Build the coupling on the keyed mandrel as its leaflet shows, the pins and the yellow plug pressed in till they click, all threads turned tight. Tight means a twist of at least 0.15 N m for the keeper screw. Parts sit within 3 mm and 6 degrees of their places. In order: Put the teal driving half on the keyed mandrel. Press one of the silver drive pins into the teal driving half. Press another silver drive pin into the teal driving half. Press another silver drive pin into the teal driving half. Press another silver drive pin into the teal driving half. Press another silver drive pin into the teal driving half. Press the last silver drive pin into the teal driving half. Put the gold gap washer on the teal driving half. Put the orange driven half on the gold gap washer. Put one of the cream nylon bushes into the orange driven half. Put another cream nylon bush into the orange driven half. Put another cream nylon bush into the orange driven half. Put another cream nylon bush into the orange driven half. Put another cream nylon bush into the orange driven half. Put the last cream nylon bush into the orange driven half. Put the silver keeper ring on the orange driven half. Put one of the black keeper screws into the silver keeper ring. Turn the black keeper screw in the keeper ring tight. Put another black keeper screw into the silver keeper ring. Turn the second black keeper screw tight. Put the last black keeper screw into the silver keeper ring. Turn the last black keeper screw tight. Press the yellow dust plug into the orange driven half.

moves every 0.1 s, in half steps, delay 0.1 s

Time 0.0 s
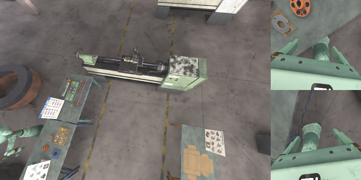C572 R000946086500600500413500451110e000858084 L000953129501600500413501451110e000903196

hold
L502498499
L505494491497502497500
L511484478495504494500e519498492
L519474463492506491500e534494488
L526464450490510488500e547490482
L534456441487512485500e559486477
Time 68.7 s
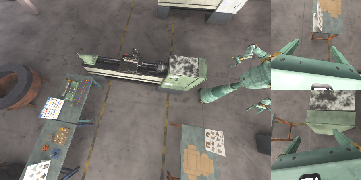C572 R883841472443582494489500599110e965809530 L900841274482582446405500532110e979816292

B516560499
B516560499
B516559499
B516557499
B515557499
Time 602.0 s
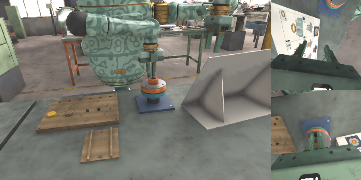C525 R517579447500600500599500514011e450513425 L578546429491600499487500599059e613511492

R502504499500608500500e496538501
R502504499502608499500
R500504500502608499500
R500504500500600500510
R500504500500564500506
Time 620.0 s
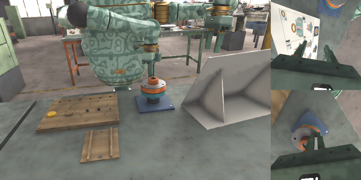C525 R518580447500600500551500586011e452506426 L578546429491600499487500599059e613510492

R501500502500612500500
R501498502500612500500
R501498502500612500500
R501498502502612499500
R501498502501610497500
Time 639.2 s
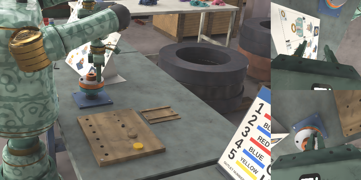C527 R466656573501600500507500400011e488570512 L447623639504600492408500461059e377587655

R500504500502606498500
R500504500502606498500
R500504500500604500500
R500504500500604500500
R500504500502604498500
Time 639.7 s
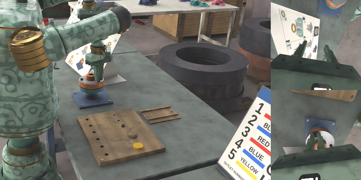C527 R466656573501600499422500438011e488572512 L447623639504600492408500461059e377587655

R500504500502606498500
R500504500502606498500
R500504500500604500500
R500504500500604500500
R500504500502606498500
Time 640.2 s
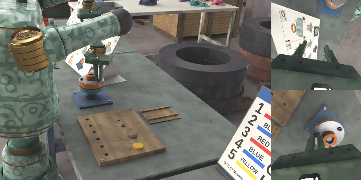C527 R465656573500600499408501539011e489574511 L447623639504600492408500461059e377587655

R500504500502606498500
R500504500500606500500
R500504500500606500500
R500504500500604498500
R500504500500604498500
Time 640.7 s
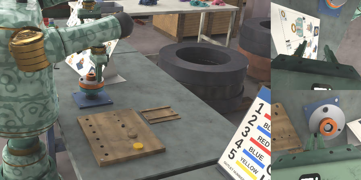C527 R465656573501600499471501596011e490576511 L447623639504600492408500461059e377587655

R500504500502606500500e506524497
R500504500502606500500
R500504500502604500500
R500504500500598500510
R500504500500562500506
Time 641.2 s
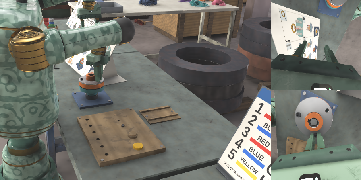C527 R465656573501600499562500578011e491581510 L447623639504600492408500461059e377587655

R500502500500524500500
hold
R500498498500492500500
R500498498500454500500
R500500500500412500500
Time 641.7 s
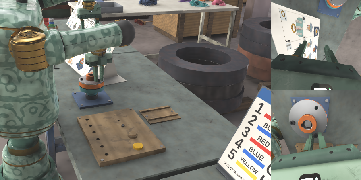C527 R466657573501600499578500563017e491582510 L447623639504600492408500461059e377587655

R498500500500392500500
R500498498500388500500
R500498498498388502500
R500500500498388502500
R500498500500388500500
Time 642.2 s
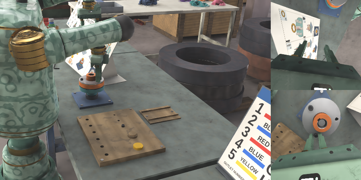C527 R466657573501600499499501600017e491578510 L447623639503600492408500461059e377587655

R498498500500388500500
R498498498500390500500
R500498500500390502500
R500500498498388502500
R500500500498388500500
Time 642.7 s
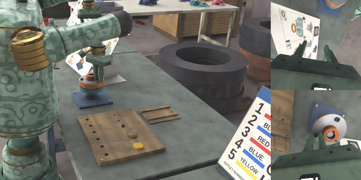C527 R465656573501600499413501550017e489575511 L447623639503600492408500461059e377587655

R500498500500390500500
R500498498500388502500
R500498498500388502500
R500498500500390500500
R500500500498388500500
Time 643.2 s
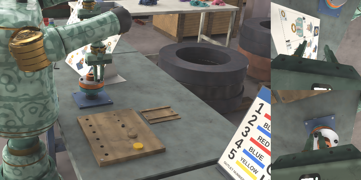C527 R466656573501600499413500450017e488572512 L447623639503600492408500461059e377587655

R498500500498388500500
R498498500500388502500
R500498498500388502500
R500498498498390500500
R500500498498390500500
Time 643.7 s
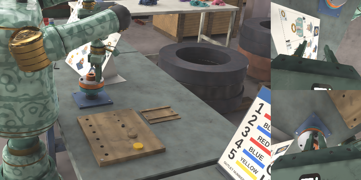C527 R466656573501600500500500400017e488571512 L447623639503600492408500461059e377587655

R500500500498388502500
R500498500500396502500
R500498500500436500500
R500498498500476500500
hold
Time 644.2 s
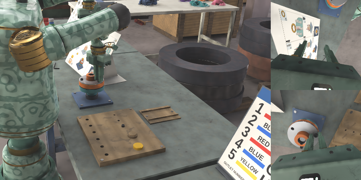C527 R466656573501600499578499437017e487570513 L447623639503600492408500461059e377587655

R500500500500500500483
hold
hold
hold
R500500498500508500500
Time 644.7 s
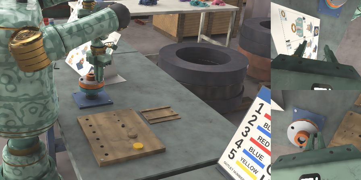C527 R466656573501600499579499439012e487570513 L447623639503600492408500461059e377587655

R500500498500546498500
R500500498500588498500
R498500498500608500500
R498500498502612500500
R498500498502612498500
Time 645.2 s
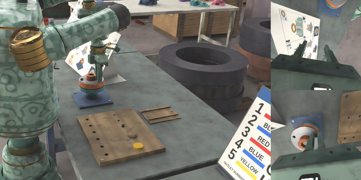C527 R466656573501600499536499407012e487570512 L447623639503600492408500461059e377587655

R498500498500610498500
R498500500500610500500
R498500500502612500500
R498500500502612500500
R500500500502610500500
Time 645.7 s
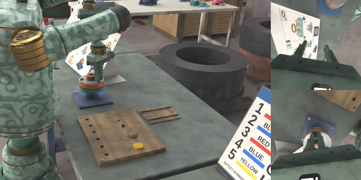C527 R466656573501600499437500422012e488571512 L447623639503600492408500461059e377587655

R500500500502612498500
R500500500500612498500
R500500500500612498500
R500500500502612498500
R500500500502610498500
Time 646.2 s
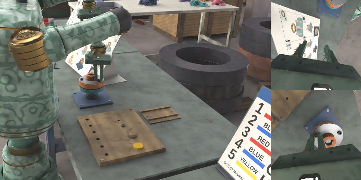C527 R465656573501600499401501515012e489573512 L447623639503600492408500461059e377587655

R500500500502610500500
R500500500502612500500e508518495
R500500500500612498500
R500500500500612498500
R500500500500612498500
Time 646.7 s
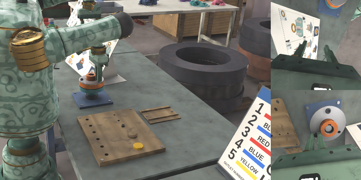C527 R465656573501600499473501596012e490577511 L447623639503600492408500461059e377588655

R500500500502610500500
R500500500502610500500
R500500500500612500500
R500500500500604500510
R500500500502566498505
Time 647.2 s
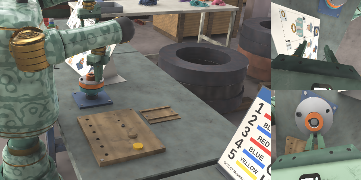C527 R465656573501600499561500579012e491580510 L447623639503600492408500461059e377588655

R500498498500524500500
hold
hold
hold
hold
hold
